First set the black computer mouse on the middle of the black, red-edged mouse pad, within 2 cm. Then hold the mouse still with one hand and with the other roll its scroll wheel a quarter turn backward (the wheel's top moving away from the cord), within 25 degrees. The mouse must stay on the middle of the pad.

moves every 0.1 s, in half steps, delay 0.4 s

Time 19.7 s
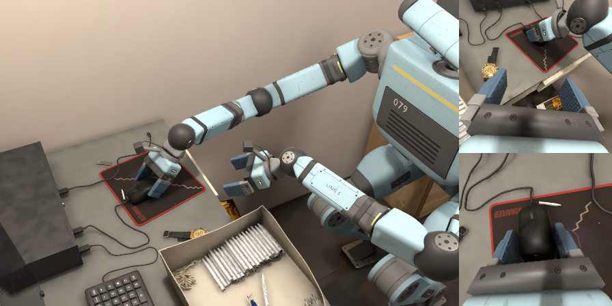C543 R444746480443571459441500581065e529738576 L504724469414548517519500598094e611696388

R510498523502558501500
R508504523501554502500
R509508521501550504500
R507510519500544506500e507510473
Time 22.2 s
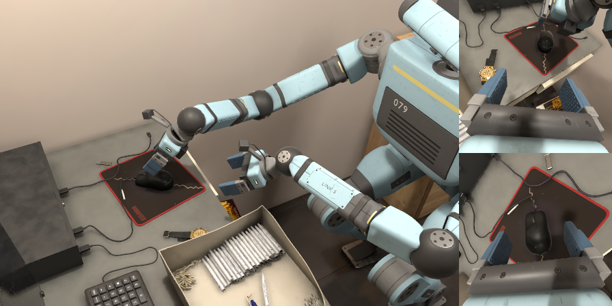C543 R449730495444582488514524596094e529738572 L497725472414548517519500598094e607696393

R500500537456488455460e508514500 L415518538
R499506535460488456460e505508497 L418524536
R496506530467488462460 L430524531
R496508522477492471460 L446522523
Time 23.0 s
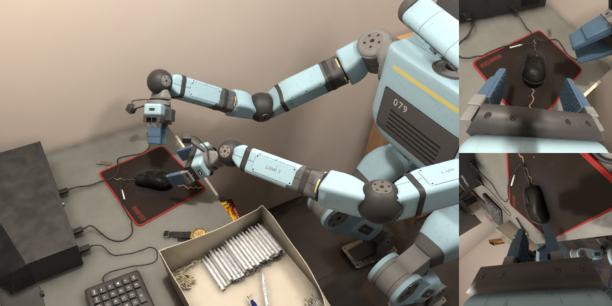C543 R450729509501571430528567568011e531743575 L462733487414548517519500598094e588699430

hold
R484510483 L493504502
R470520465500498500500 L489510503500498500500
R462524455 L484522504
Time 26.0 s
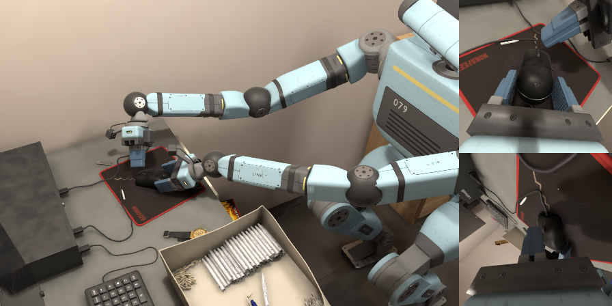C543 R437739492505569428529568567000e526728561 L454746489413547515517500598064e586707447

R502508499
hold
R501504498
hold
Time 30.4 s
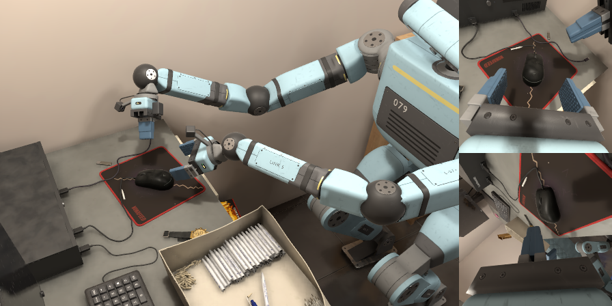C543 R443722506503569428530568567000e527733571 L467727487413548515517500599094e590696424

hold
hold
hold
hold
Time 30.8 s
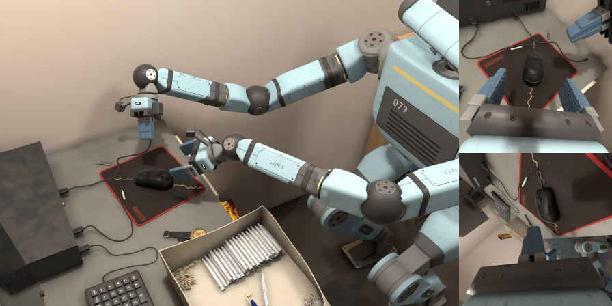C543 R443722506503569428530568567000e527733571 L467727487413548515517500599094e590696424

done
